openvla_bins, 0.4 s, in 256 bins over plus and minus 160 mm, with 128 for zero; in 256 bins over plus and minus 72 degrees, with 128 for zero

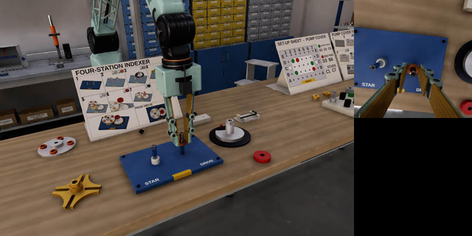R 15 62 826, 6 90 43, 91 -22 34, 31. Camera 494, -6 -90 -43

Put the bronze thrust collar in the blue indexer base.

130 149 138 128 128 128 29
